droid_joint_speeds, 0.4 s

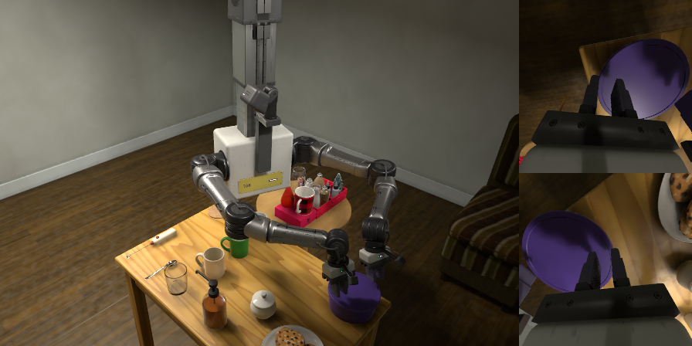R joints 90 4 -93 58 80 -79 53, 672 23 122, 25 1 -97, 5 -100 0, 20. L joints 94 30 -98 78 82 -75 53, 665 176 122, 26 1 -97, 5 -100 0, 23. Torso joints 343. Base. Camera 1414 -614 1118, -78 36 -51, 41 91 2

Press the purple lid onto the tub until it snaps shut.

[0.25, 0.25, 0.04, 0.51, 0.16, -0.20, 0.23, 0.22, 0.27, 0.23, 0.02, 0.39, 0.14, -0.20, 0.12, 0.19, 0.001, 0.000, 0.000, 0.000]
